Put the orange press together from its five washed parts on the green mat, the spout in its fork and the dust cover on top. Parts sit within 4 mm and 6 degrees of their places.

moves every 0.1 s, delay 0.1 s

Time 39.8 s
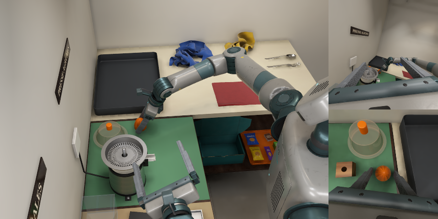C544 R469789529458591505511500599078e576714557 L496686404474507596588461526128e514765325

R501499499500500500470
hold
hold
hold
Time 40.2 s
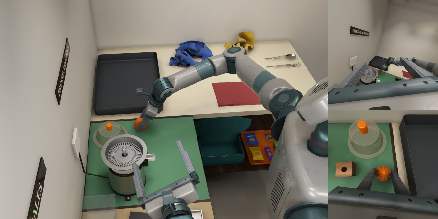C544 R469789529458591505511500599056e576714557 L496686404474507596588461526128e514765325

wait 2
R500486496
R499473491
R498457481500499500500
R498450471
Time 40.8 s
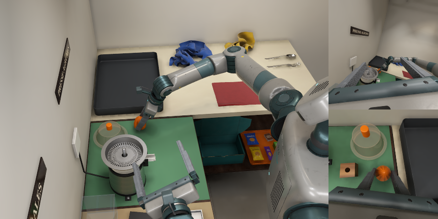C544 R469784528458591505511500599056e575713557 L495686404474507596588461526128e514765325

R496447463e481488497
R496447460500499500500
R496449457500498500500
R495450456
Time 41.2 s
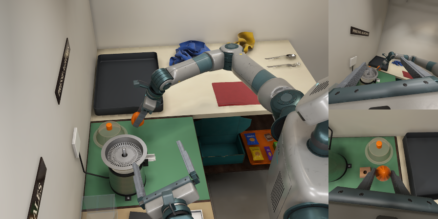C544 R468766516458591504510500600056e570709557 L495686404474507596588461526128e514765325

R495452455
R495453453500499500500
R495455451
R495457450500498500500
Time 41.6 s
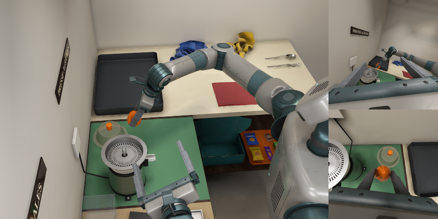C544 R466750500457590503508500600056e560706553 L495686404474507596588461526128e514765325

R494460448e455486477
R494462446
R494466444500499500500
R494472442
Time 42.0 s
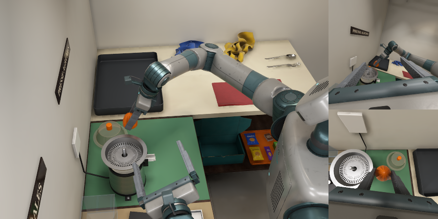C544 R464737482457590503507500600056e545702545 L495686404474507596588461526128e514765326

R494482440500499500500
R494492442500499500500
R495502450500499500500
R496508461
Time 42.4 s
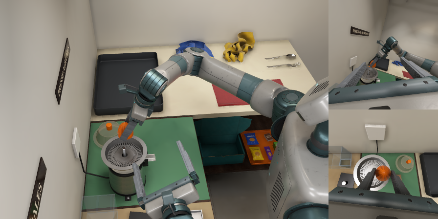C544 R462731463458591503506500600056e529698533 L495686404474507596588461526128e514765326

R498510474499499500500
R499508485
R501504492
R501501496
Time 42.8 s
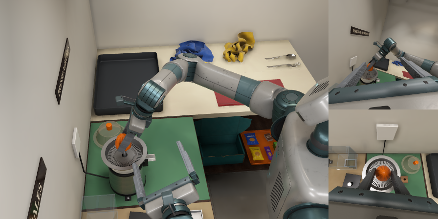C544 R461734454458591502505500600056e523700526 L495686404474507596588461526128e514765326

R501500498
hold
hold
hold
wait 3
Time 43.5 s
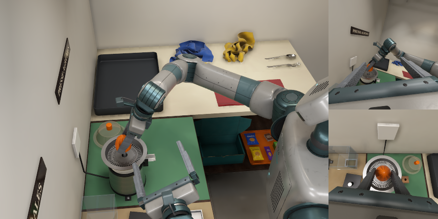C544 R461735453458591501505501600056e522701525 L495686404474507596588461526128e514765325

hold
R502499500
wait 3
R501504500
R501508500501500500500
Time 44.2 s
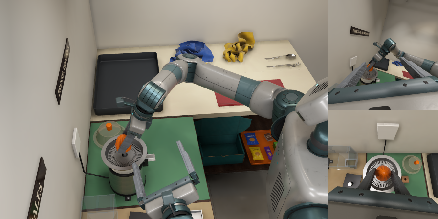C544 R462735453458591501505501600056e523701525 L495686404474507596588461526128e514765325

R501511500
R501510499
R501506499
hold
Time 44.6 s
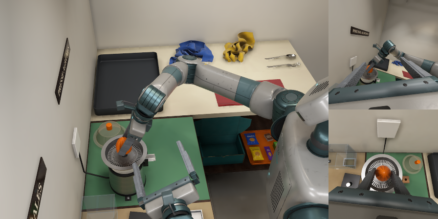C544 R462739453458591502505500600056e523703525 L495686404474507596588461526128e514765325

hold
hold
R501507500e502503502
R501516500e503508502
R501520500e504510503
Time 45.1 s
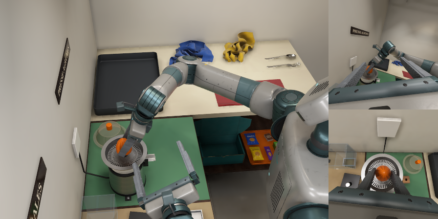C544 R462741453458591502504500600056e523704526 L496686404474507596588461526128e514765325

R501516499
R501510499
R501504499
hold
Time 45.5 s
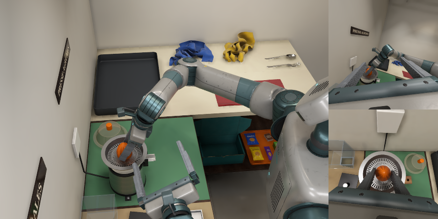C544 R462746453458591502505500600056e524706526 L495686404474507596588461526128e514765325

hold
R501499500500500500522
hold
hold
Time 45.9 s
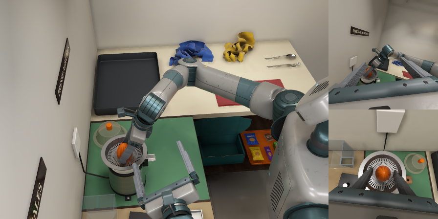C544 R462746453458591502504500600078e524706526 L495686404474507596588461526128e514765325

hold
R501497499
R501485499
R500470501
R498454507500501501500
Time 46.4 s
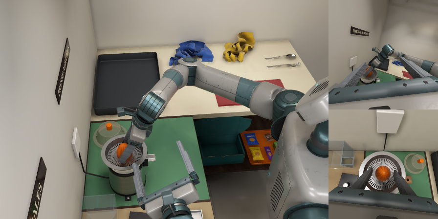C544 R462744453458591502504500600078e524706526 L495686404474507596588461526128e514765325

R495447517500503500500
R489454532500503501500
R483468546500503500500
R480488556500503501500
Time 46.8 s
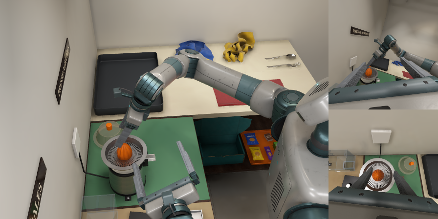C544 R458727462457590503507500600078e525696529 L496686403474507596588461526128e514765325

R478503560500504501474
R479517560501504501500
R479525558501503501500
R480531555501503501500
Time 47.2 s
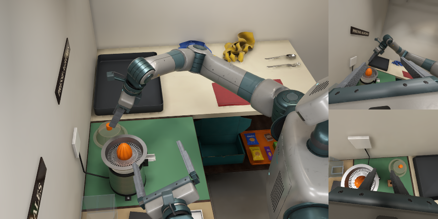C544 R450729481457590505511500599052e532697535 L496686404474507596588461526128e514765325

R481535553500503501500
R482539550500504501500
R483542546500504501500
R485546542501504501500e512517506
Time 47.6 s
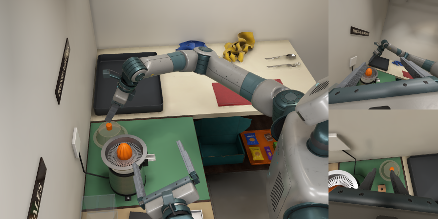C544 R442744501457590506516500599052e540704541 L496686404474507596588461526128e514765325

R487547536501503501500
R491544527
R494538517501502501500
R497527508
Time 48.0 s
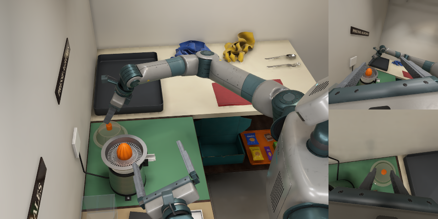C544 R438760512457590508518500598052e543710543 L495686404474507596588461526128e513765325

R499516503
R500508500
R501502499500500501500
R501500499
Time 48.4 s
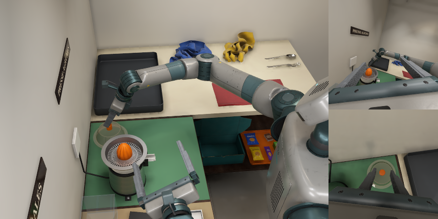C544 R437765513457590509519500598052e544712543 L496686404474507596588461526128e513765325

hold
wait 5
R500498498
hold
hold
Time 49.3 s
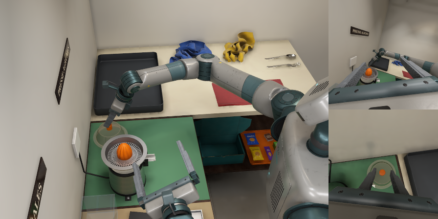C544 R437765512456590509519500598052e544712543 L496686404474507596588461526128e513765326

R501498499
hold
R501499499
R501506499
R500514498
R500519498
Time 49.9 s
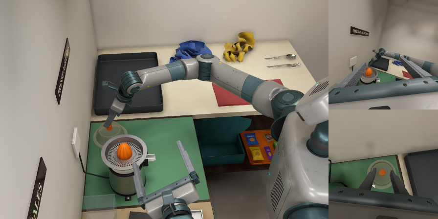C544 R437766512456589509519500598052e544712543 L496686404474507596588461526128e513765326

R500518498
R501514499
R501510499
R501506499
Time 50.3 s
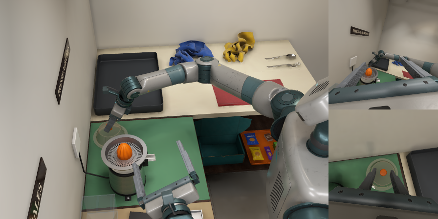C544 R437772512456590509519500598052e544715542 L495686404474507596588461526128e513765326

R501503499
hold
hold
R501498499500500500464
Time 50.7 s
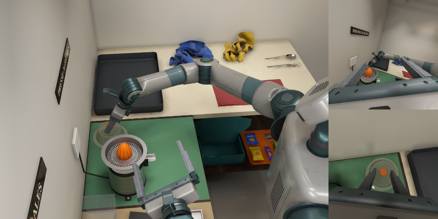C544 R437774512456590509519500598052e544716542 L495686404474507596588461526128e513765326

hold
hold
hold
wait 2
R501485499500499500500
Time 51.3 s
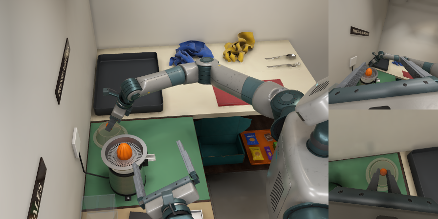C544 R437774512456590509519500598024e544716542 L495686404474507596588461526128e513765326

R501470498500498500500
R502452496500497500500
R504442492500495500500
R505436487500494500500
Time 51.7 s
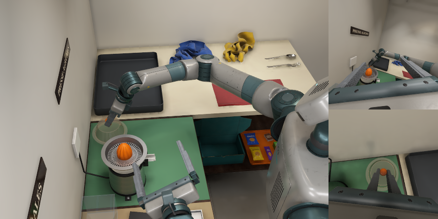C544 R438761511456590507516500599024e543711543 L495686404474507596588461526128e513765326

R506436483500493500500e493473500
R508438478500493500500e491473498
R510440473500493500500e489473496
R513443468500493500500
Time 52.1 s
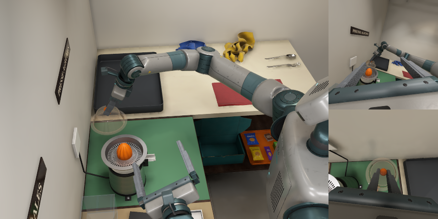C544 R440740505456590504508500600024e541702543 L495686404474507596588461526128e514765325

R515446463500493500500
R517450459500493500500
R519454455500493500500
R520460450500493500500
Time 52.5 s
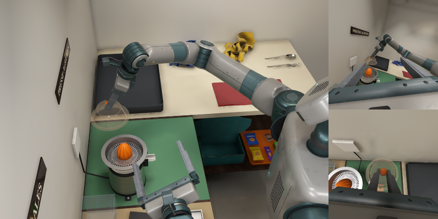C544 R445724494455589500501500600024e539696541 L495686404474507596588461526128e513765326

R522466447500493499500
R523473444500493499500
R524480442500494500500
R524489441499494500500
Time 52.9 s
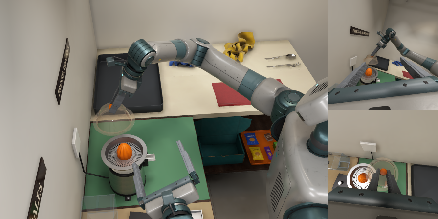C544 R452713476456590497492500600024e533690537 L495686404474507596588461526128e513765326

R523497444499494500500
R520504452499494499500
R516509462500495499500
R511510476
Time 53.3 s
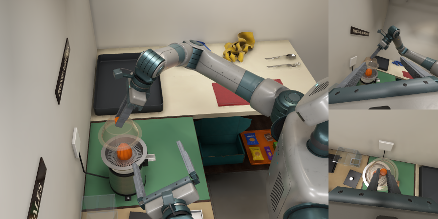C544 R460713458456590494485500599024e526688530 L495686404474507596588461526128e513765326

R507508487500499500500e496503496
Re499502499
R502502498
hold
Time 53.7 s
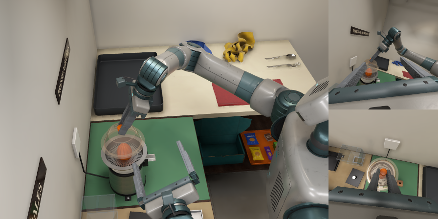C544 R462715453456590493484500599024e524689528 L495686404474507596588461526128e514765326

hold
hold
hold
R502511499
R502522498
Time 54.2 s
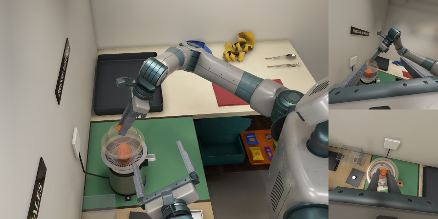C544 R462716453456590493484500599024e524690528 L495686404474507596588461526128e514765325

R502529499
R501525500
R501519500
R501514499
